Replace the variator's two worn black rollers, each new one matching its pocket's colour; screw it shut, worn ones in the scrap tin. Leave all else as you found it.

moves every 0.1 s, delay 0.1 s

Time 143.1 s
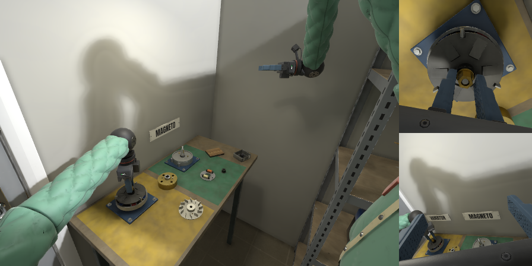C527 R570528474402507516517514598110e580437386 L436638394500600500474500596025e430578267

L502499500500442500500e504511507
L502499500499443500500
L502498500499443500500
L502498500500443500500e504511505
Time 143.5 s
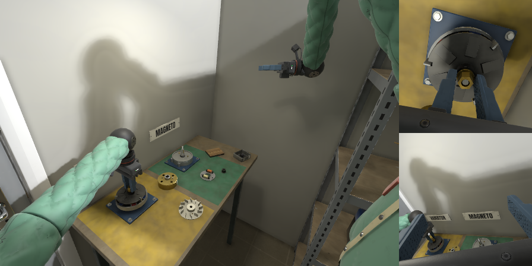C527 R570528474402507516517514598110e580437386 L436638394500600500411500545025e431583267

L501498500500443500500
L501498500500443500500
L502499500500442500500
L501499499500442501500
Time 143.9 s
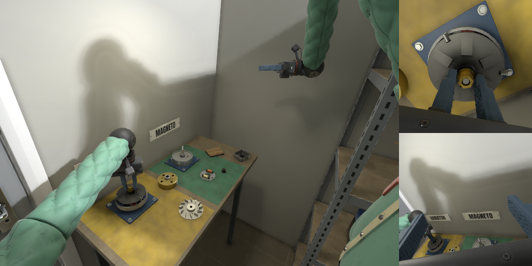C527 R570528474402507516517514598110e580437386 L436638394501600500411501455025e433589267

L501498500500443501500e505512507
L502499500500442500500
L501498500500443500500
L502498500500443500500e507515508
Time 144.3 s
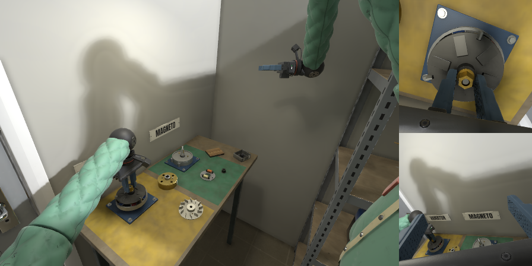C527 R570528474402507516517514598110e580437386 L436638394500600500464500407025e434592267

L502498500500443500500
L501498500500444500500
L501499499500449500500e507514507
L501498500500463500500
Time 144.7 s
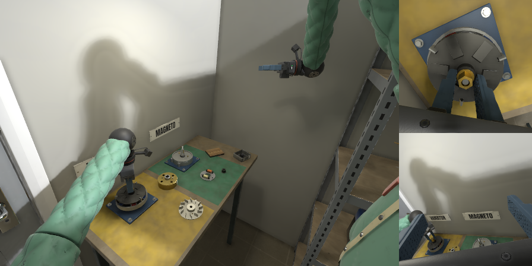C527 R570528474402507516517514598110e580437386 L436638394500600500542500409025e437599268

L502498500500482500500
hold
hold
hold
L501498500500500501475
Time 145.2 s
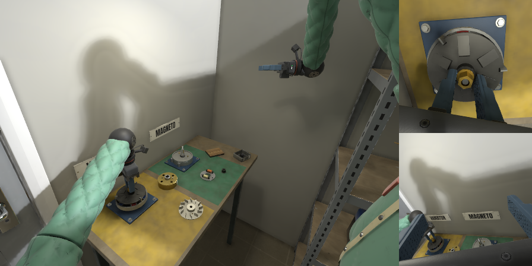C527 R570528474402507516517514598110e580437386 L436638394500600500563500422025e438601268

hold
L501499500500500500500
hold
L502499500500510500500
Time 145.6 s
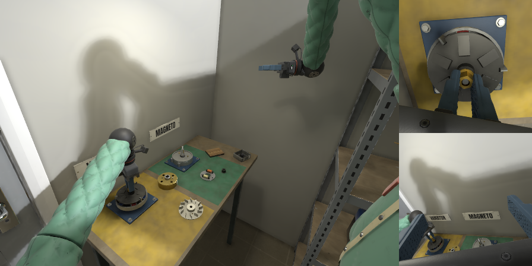C527 R570528474402507516517514598110e580437386 L436638394500600500563500422016e438601268

L502499500500527500500
L501499500500543500500
L501499500500553500500e494484504
L501499500500556500500
